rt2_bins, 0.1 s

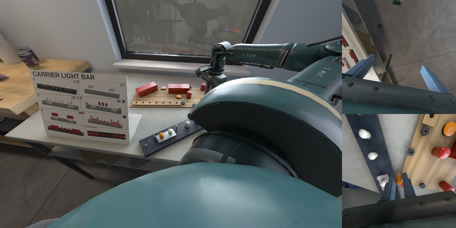R 232 -574 115, 1 0 -100, 92 -38 0, 18. L 482 231 285, 0 0 -100, 0 100 0, 110. Base. Head -52 46. Camera 79 -63 475, 43 -55 -72, -78 -62 0

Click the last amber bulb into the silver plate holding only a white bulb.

0 112 120 125 128 128 128 231 128 128 128 128 128 128 0 128 128 128 128 128
